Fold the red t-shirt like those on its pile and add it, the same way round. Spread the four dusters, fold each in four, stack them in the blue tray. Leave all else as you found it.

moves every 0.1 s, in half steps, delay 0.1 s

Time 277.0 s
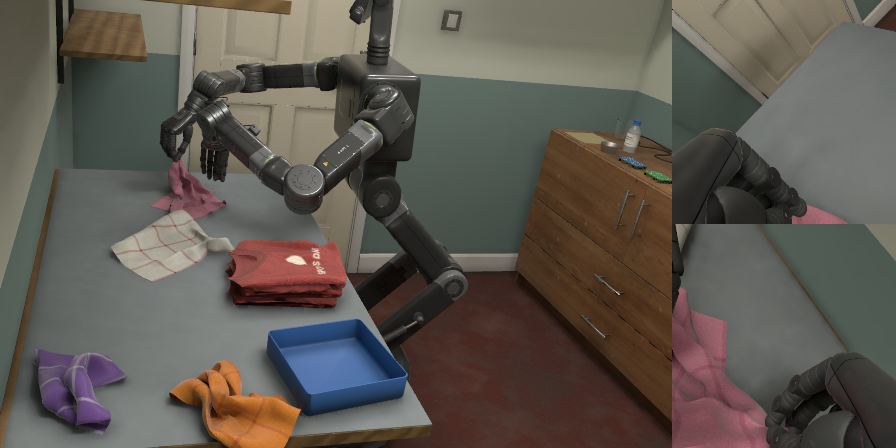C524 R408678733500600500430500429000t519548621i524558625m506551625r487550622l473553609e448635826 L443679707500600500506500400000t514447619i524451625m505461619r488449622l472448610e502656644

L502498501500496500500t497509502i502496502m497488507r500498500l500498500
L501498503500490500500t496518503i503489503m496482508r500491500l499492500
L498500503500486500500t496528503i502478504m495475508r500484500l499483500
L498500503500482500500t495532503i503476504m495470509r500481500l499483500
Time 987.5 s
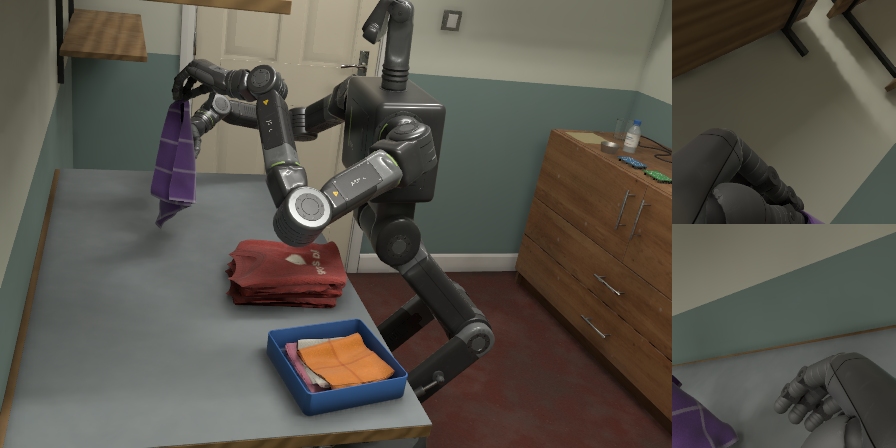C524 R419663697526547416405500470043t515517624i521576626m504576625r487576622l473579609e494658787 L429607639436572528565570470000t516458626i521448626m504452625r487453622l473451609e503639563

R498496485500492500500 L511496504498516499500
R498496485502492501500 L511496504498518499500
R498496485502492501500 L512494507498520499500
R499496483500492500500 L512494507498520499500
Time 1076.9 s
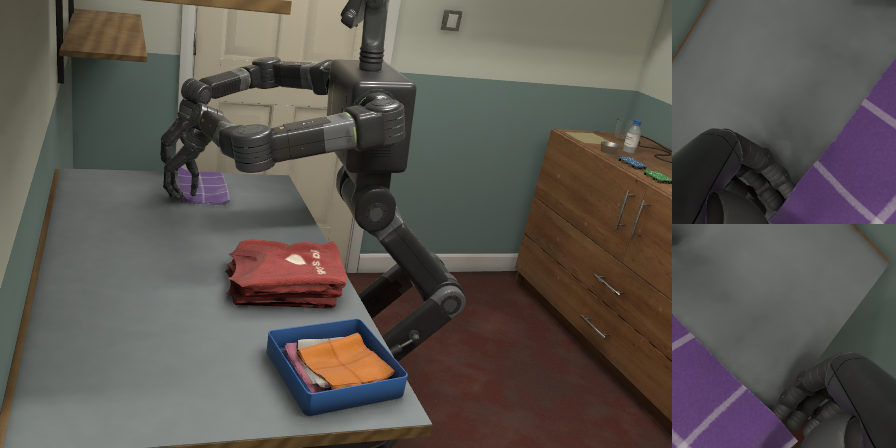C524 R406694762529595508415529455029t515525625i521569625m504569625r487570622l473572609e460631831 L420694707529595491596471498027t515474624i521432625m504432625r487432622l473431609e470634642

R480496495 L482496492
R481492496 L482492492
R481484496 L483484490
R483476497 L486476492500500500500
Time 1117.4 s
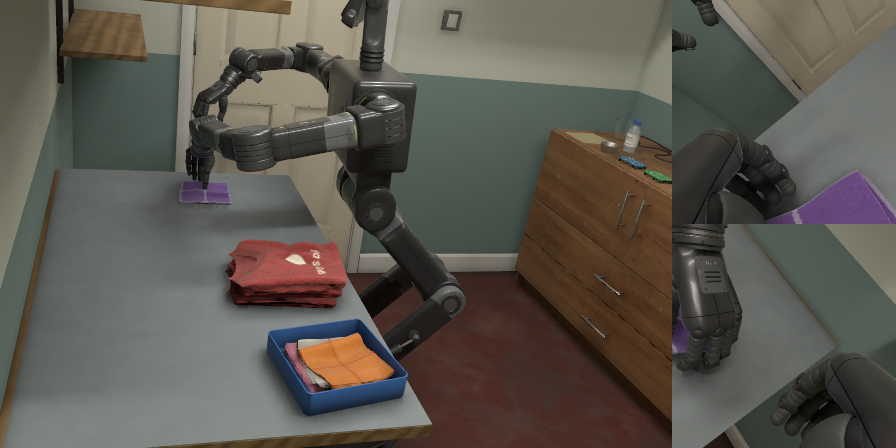C524 R425664773497600496426495433020t515529624i521564625m504564625r488565622l473566610e491618854 L429693733499600504522504403042t515486625i521429625m504429625r487429622l472427610e471633640

L502496501t500495500
hold
hold
hold
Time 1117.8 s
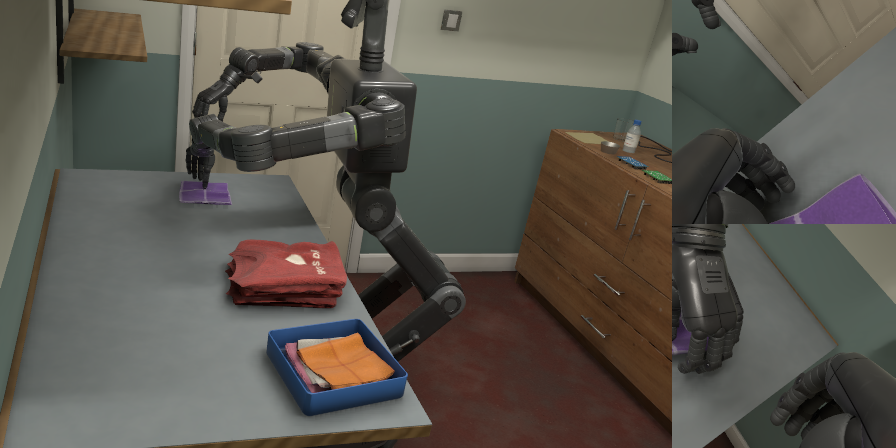C524 R425664773497600496426495433020t515529624i521564625m504564625r488565622l473566610e491618854 L429693734499600505522505403037t515479625i521427625m504427625r487427622l472425610e470633641

L501490498t500501500i500499500m500499500r500499500l500498500
L502482497i500498500r500498500
L502480492m500499500
L505484487498500499500
L506492482
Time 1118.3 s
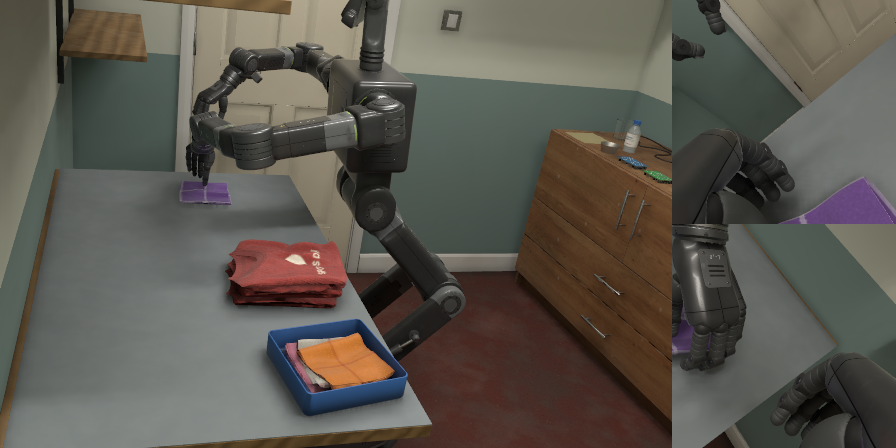C524 R425664774497600496426495433020t515529624i521564625m504564625r488565622l473566610e491618854 L429690733499600505522505403040t515480625i521426625m504426625r487425622l472423610e471632639

L506498482
L504506489
L503512495
L503516499
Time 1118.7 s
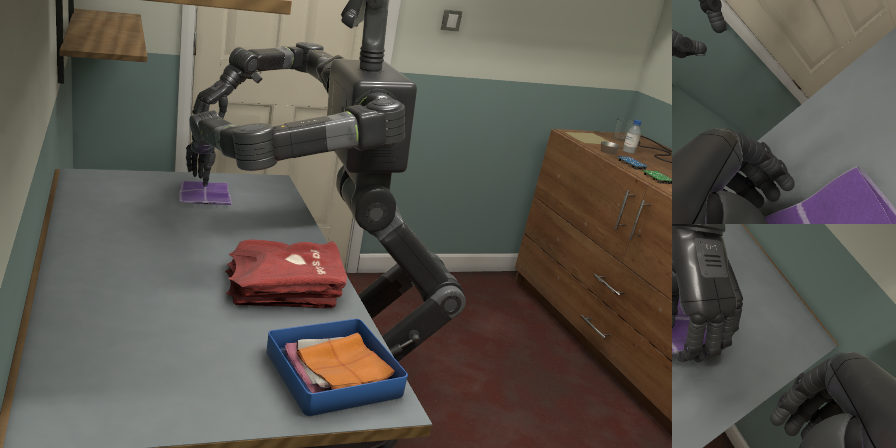C524 R425664773497600496426495433020t515529624i521564625m504564625r488565622l473566610e491618854 L429691730499600504522504403040t515480625i521425625m504426625r487425622l472423610e471632638

L501514503
L500510507
L499506509
L499504509
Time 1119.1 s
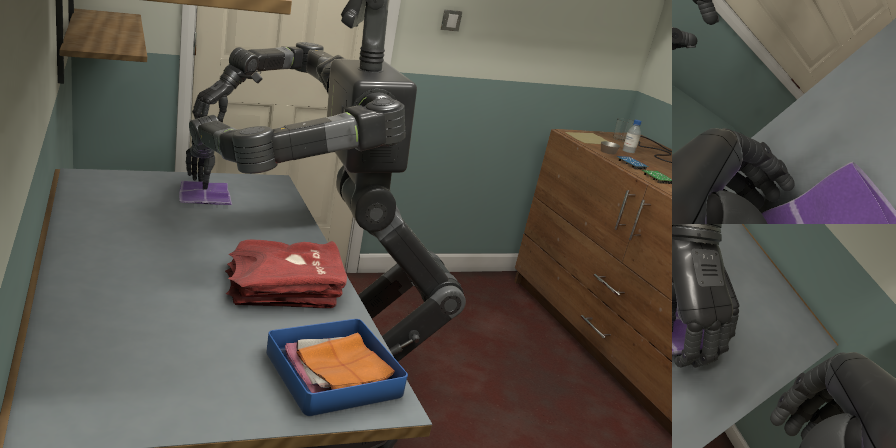C524 R425664773497600496426495433020t515529624i521564625m504564625r488565622l473566610e491618854 L429694731499600504522504403040t515480625i521425625m504426625r487425622l472423610e471634639

L499504506
L500502504
L501502503
hold
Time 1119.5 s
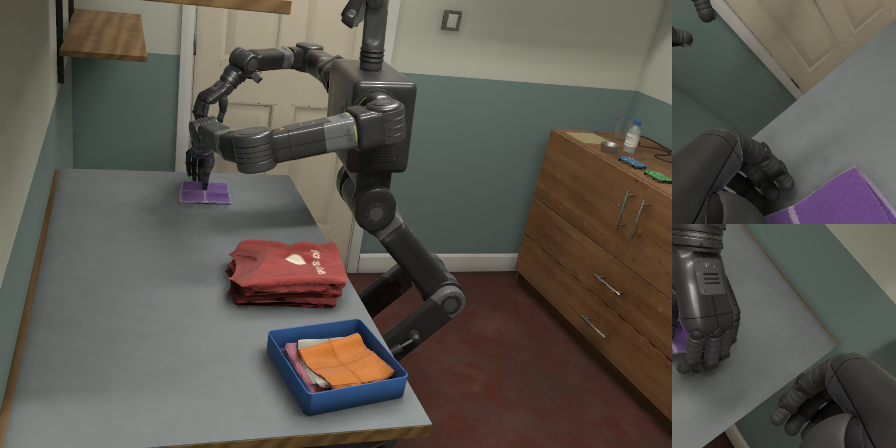C524 R425664774497600496426495433020t515529624i521564625m504564625r488565622l473566610e491618854 L429695733499600504522504403040t515480625i521425625m504426625r487425622l472423610e471635641

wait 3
L501500498
hold
hold
L503502499
hold
hold
L501500498
hold
Lt501500499
hold
Lt501498500i500502500m500501500r500502500l500501500
L502500497502500501500t500494500r500506500l500505500
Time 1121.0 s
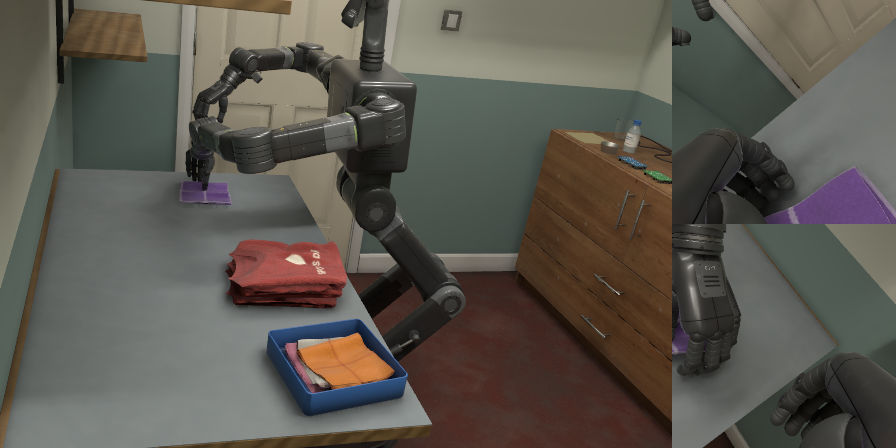C524 R425664773497600496426495433020t515529624i521564625m504564625r488565622l473566610e491618854 L429695733499600504522504403041t515481624i521425625m504426625r487425622l472423610e471635641

L503500495t500499501m500502500r500503500l500501500
L503500495t500498500i500501500m500501500r500504500l500504500
L503500495502500501500t501490498i500505499m500503499r500503500l500504500
L503500495t500499500i500501500m500501500r500502500l500502500
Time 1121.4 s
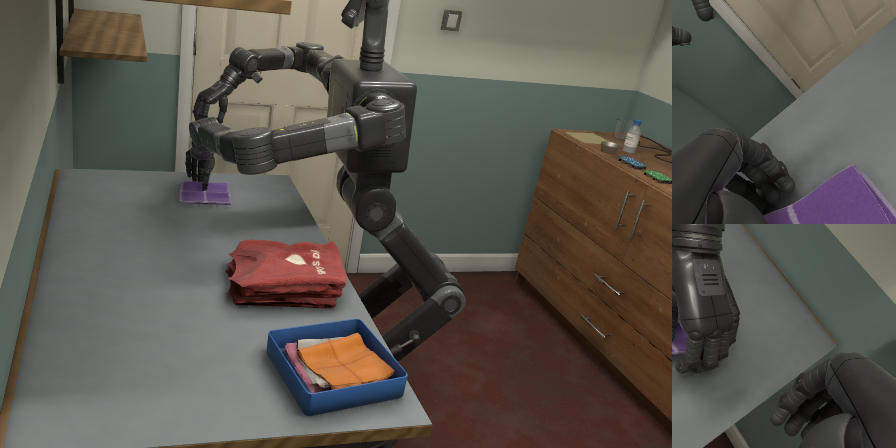C524 R425664773497600496426495433020t515529624i521564625m504564625r488565622l473566610e491618854 L429695733499600504522504403036t515479624i521428625m504428625r487430622l472427610e471635640

L503500495504500500500t501493499i500503500m500502500r500502500l501503500
L503500495t500502501i500500501l501500500
L503500495t500498501i500504501m500504501r500502500l500502500
L503500495t500501501i500501500m500501500l500502500
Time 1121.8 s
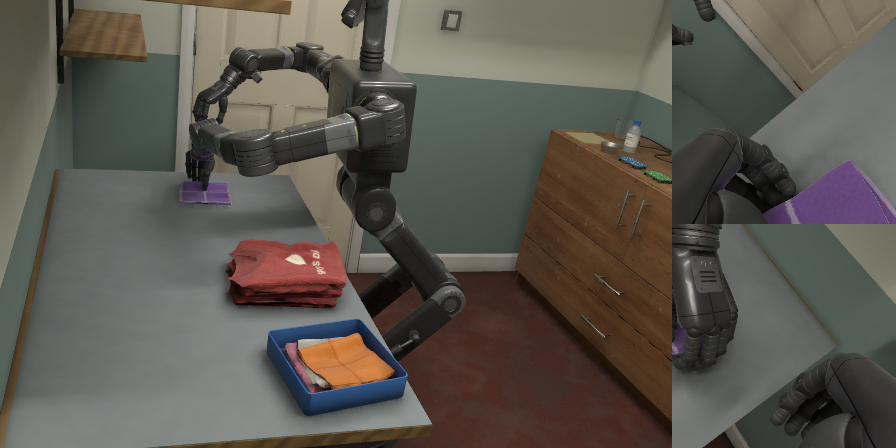C524 R425664773497600496426495433020t515529624i521564625m504564625r488565622l473566610e491618854 L429695732499600506522506403029t515474624i521430625m504430625r487432622l473430610e472636639

L503500495502500501500t501491498i500506498m500503499r500504500l500504500
L501500494t502481495i499511497m500506498r500505500l500505500
L501500494t503476492i499513496m500507498
L501498494502500501500
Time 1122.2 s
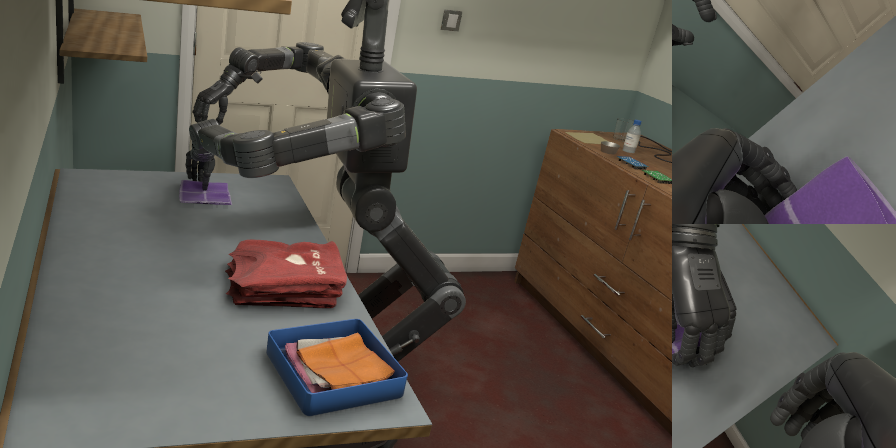C524 R425664773497600496426495433020t515529624i521564625m504564625r488565622l473566610e491618854 L429695731498600507522507403012t516463622i521437624m504435624r487437622l472435610e472636638

L503498495t501487495i500510497m500504499r500502500l500502500
Lr500502500l500503500
Lt500493497i500508498m500503500r500503500
Lt500495498i500507498l500502500
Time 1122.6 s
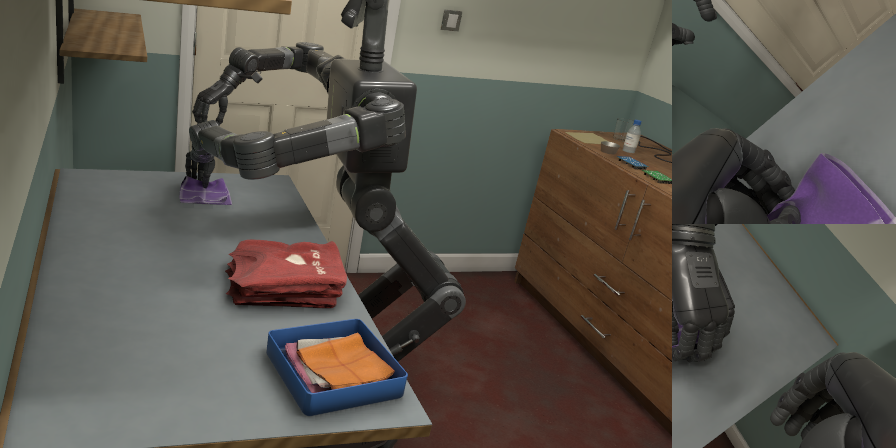C524 R425664773497600496426495433020t515529624i521564625m504564625r488565622l473566610e491618854 L429695730498600507522507403001t517456620i521440624m504439623r487439622l472438610e473636637

Lt499497499i500506499r500503500l500502500
Lt499500501i500504500
Lt498503502i500503500m500500501l500502500
Lt498504502i500502500r500502500
Lt499504502i500501500l500502500
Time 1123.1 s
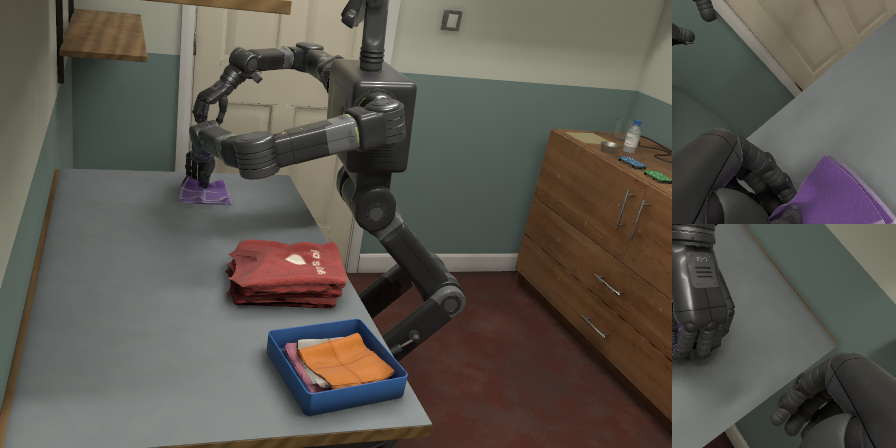C524 R425664773497600496426495433020t515529624i521564625m504564625r488565622l473566610e491618854 L429695730498600507522507403003t516459622i521441625m504440624r487442622l472440610e473636637

Lt499504501r500502500
hold
Lt499503501l500501500
Lt500503501i500499500
Lt500498500i500502500m500501500
Lt501490497i500506498m500503499
Lt502483493i499511496m500505498
Lt502482492i499511496m500506498r500502499l500501500
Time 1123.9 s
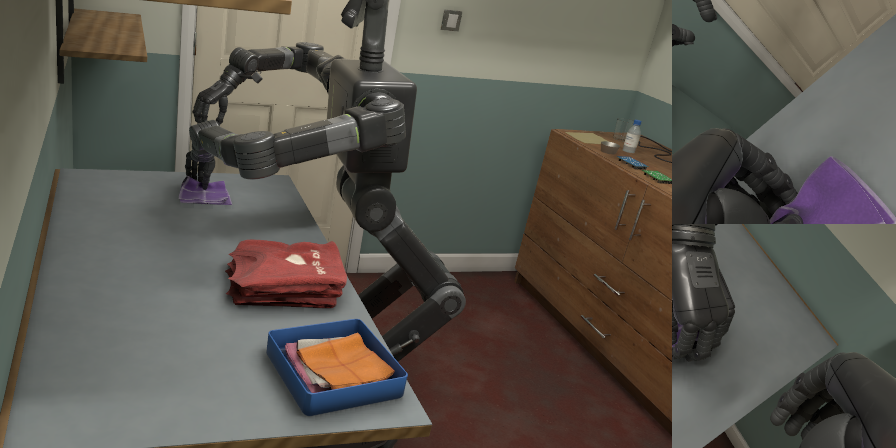C524 R425664773497600496426495433020t515529624i521564625m504564625r488565622l473566610e491618854 L429695730498600507522507403003t516459623i521443625m504441624r487444622l472443610e473636637

hold
hold
hold
Ll501501500
Lt501484493m501505498
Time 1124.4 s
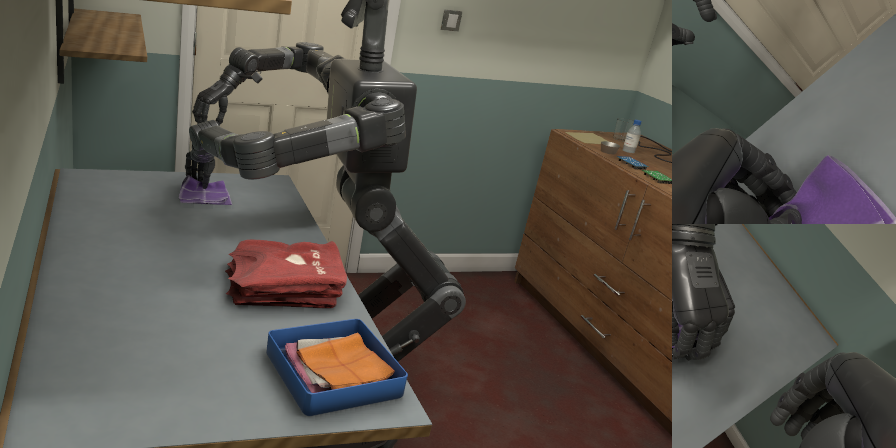C524 R425664773497600496426495433020t515529624i521564625m504564625r488565622l473566610e491618854 L429695730498600507522507403000t516457621i521442625m504442624r487445621l472444610e473636637

hold
Li500512495r500501500
hold
hold
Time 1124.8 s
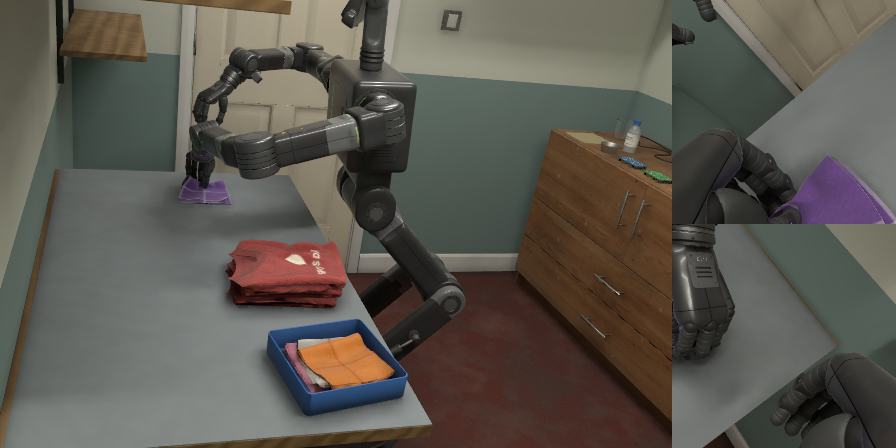C524 R425664773497600496426495433020t515529624i521564625m504564625r488565622l473566610e491618854 L429695730498600507522507403000t517457622i521442625m504442624r487445622l473444610e473636637

Li499512496
hold
L502494497
L503486495498500499500r500501500
L505476491i498513495
L505470491497498498500
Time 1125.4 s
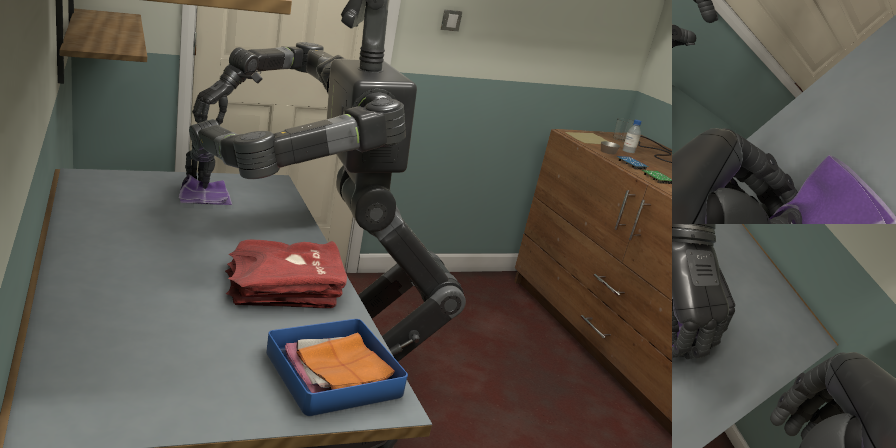C524 R425664773497600496426495433020t515529624i521564625m504564625r488565622l473566610e491618854 L429694730498600507522507403000t517457622i522442625m504442624r487446622l473445610e473636637

L504470489497498498500m500505498
L505468487496500500500
L505468487496500500500
L506466485
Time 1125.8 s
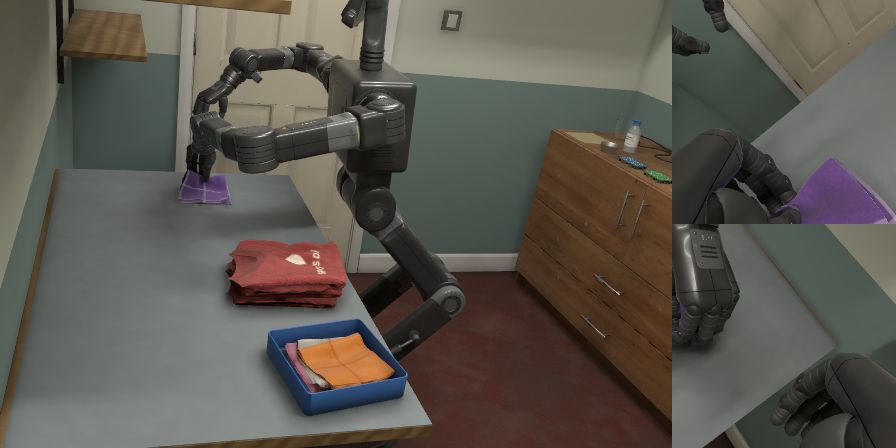C524 R425664773497600496426495433020t515529624i521564625m504564625r488565622l473566610e491618854 L430688728499600504523504403000t516457622i520442625m504443624r487446622l473445610e472631634

L506464482498498499500r500501500
L506464482498498499500
L505462480497498498500
L507462481e503470488
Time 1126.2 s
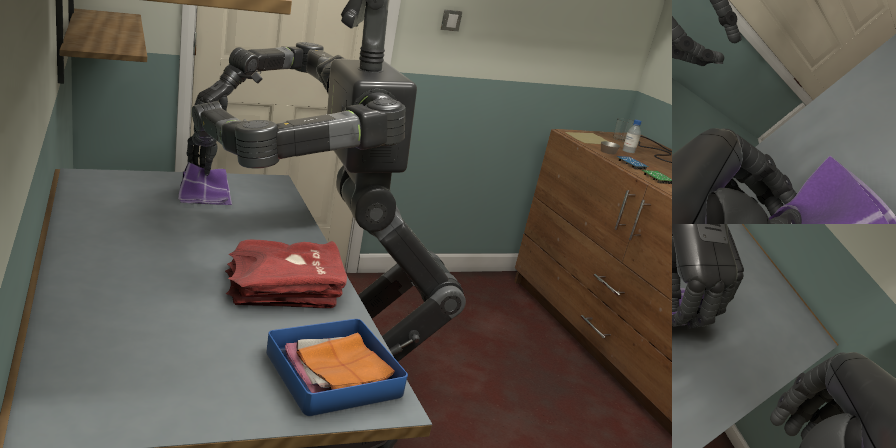C524 R425664773497600496426495433020t515529624i521564625m504564625r488565622l473566610e491618854 L431682725499600502524502403000t516457622i520442625m504443624r487447622l473445610e473628632

L508460479498498499500
L507458476498496499500
L508456475498494499500
L508454475500494500500
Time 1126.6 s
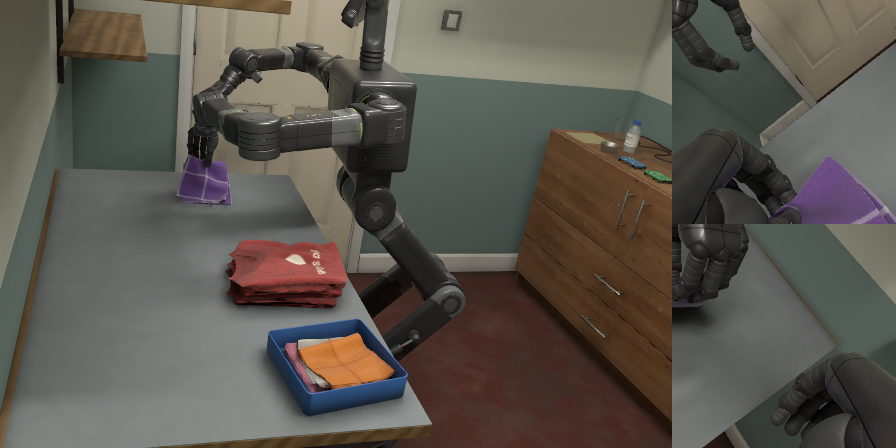C524 R425664774497600496426495433020t515529624i521564625m504564625r488565622l473566610e491618854 L432674721500600501526501403000t516457622i520442625m504443624r487447622l473445610e474622629

L511454474500492500500
L511454474500492500500
L509458473500490500500
L508464475500488500500
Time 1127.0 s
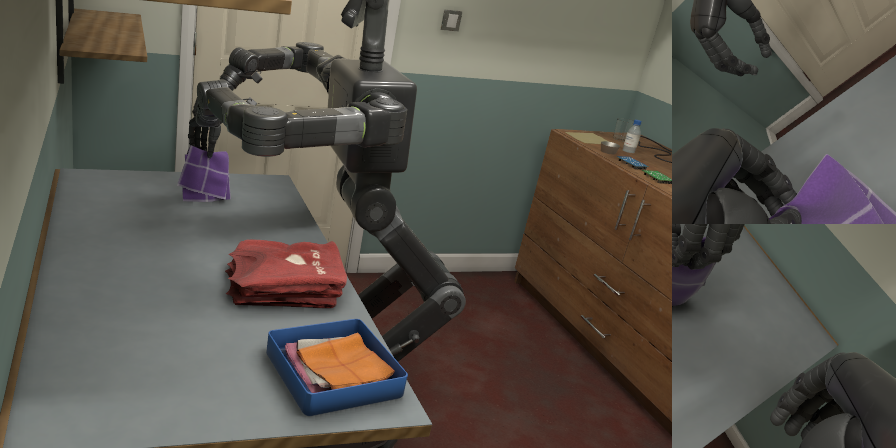C524 R425664773497600496426495433020t515529624i521564625m504564625r488565622l473566610e491618854 L434665716500600500531500405000t516457622i520442625m504443624r487447622l473445610e477617624

L507470476500486500500
L506474478500484500500e513476482
L505476480500482500500e514470485
L505478480500480500500e514476485
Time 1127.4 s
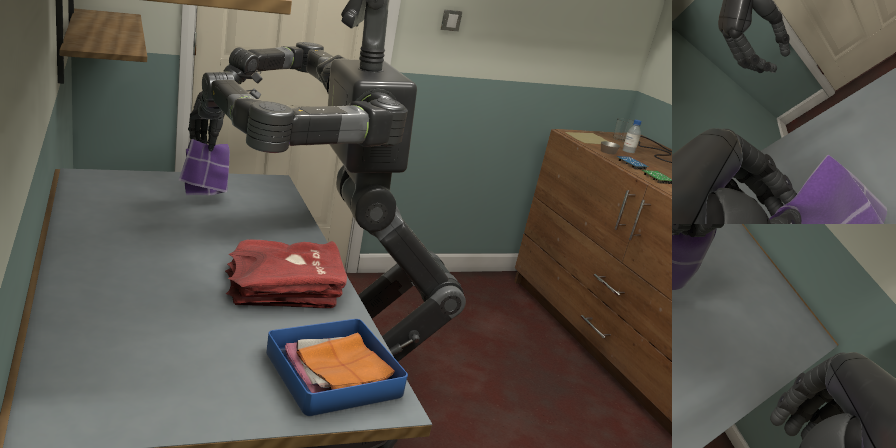C524 R425664773497600496426495433020t515529624i521564625m504564625r488565622l473566610e492618854 L435659710500600500541500409000t516457622i520442625m504443624r487447622l473445610e481611618

L504478481500478500500
L504484481500478500500
L504482481500478500500
L504482481500478500500
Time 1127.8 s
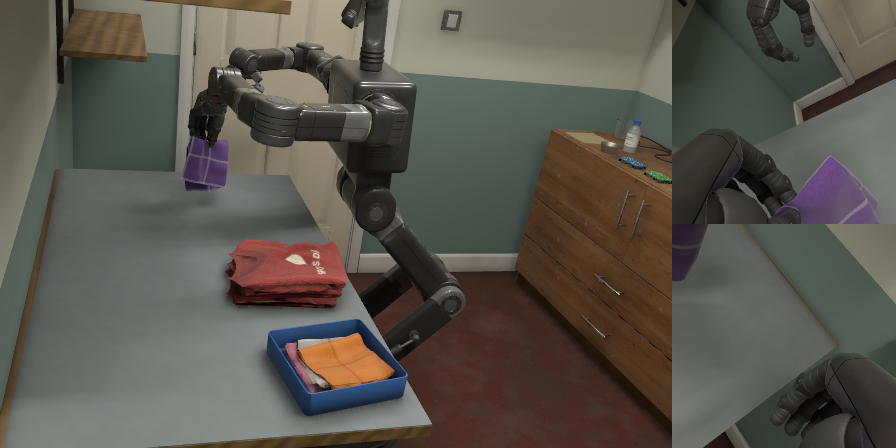C524 R425664773497600496426495433020t515529624i521564625m504564625r488565622l473566610e492618854 L435655707500600501554501416000t516457622i520442625m504443624r487447622l473445610e483608616

L504484481500478500500
L503484483500478500500
L503486483500480500500
L501486482500480500500
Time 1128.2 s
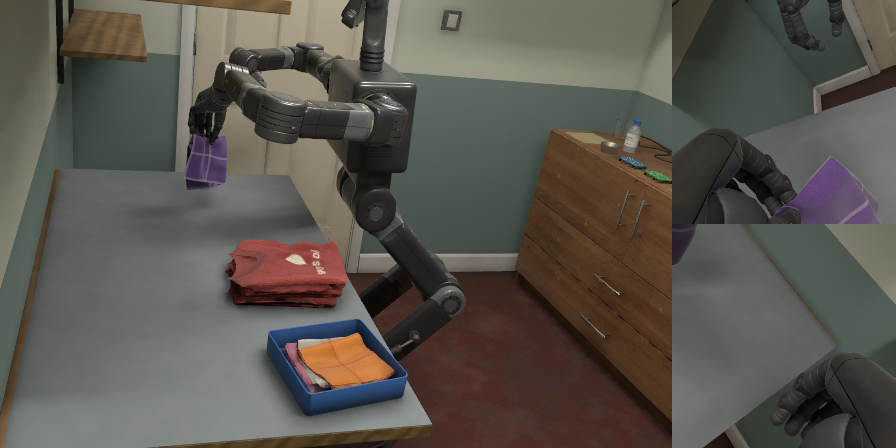C524 R425664773497600496426495433020t515529624i521564625m504564625r488565622l473566610e492618854 L435652704500600501567501426000t516457622i520442625m504443624r487447622l473445610e485605614

L502486480500478500500
L504486481499478502500
L504488481500478500500
L504490481500480500500
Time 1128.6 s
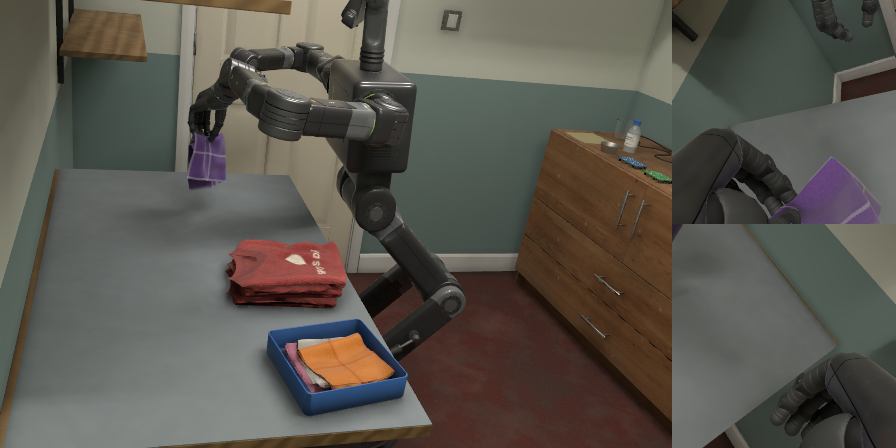C524 R425664773497600496426495433020t515529624i521564625m504564625r488565622l473566610e492618854 L436650700499600501577501436000t516457622i520442625m504443624r487447622l473445610e488603612

L502488478498480499500
L503488479500480500500e510482494
L503488479500480500500
L503490479500480500500
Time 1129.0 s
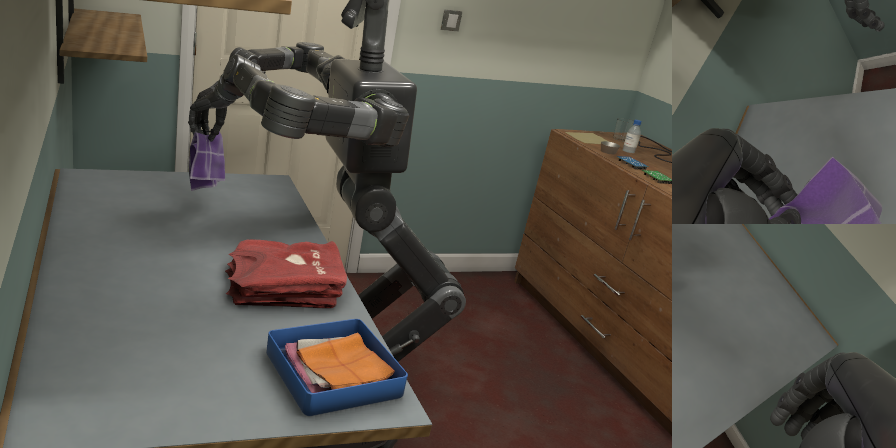C524 R425664773497600496426495433020t515529624i521564625m504564625r488565622l473566610e492618854 L436648696500600500586500448000t516457622i520442625m504443624r487447622l473445610e490600610

L503490479500480500500
L503490479500480500500
L503490479500482500500
L503492479500482500500
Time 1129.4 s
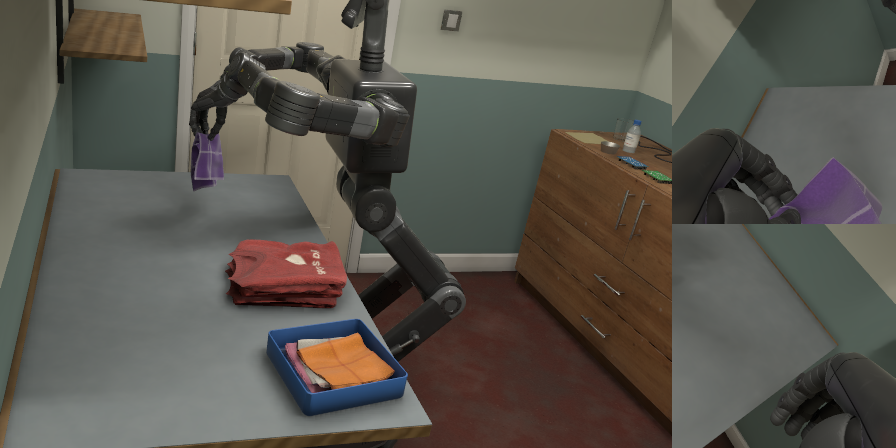C524 R425664773497600496426495433020t515529624i521564625m504564625r488565622l473566610e492618854 L436646693500600501591500459000t516457622i520442625m504443624r487447622l473445610e491599609

L503492479500482500500
L503492479498482499500
L502492478498482499500
L502492478500484500500
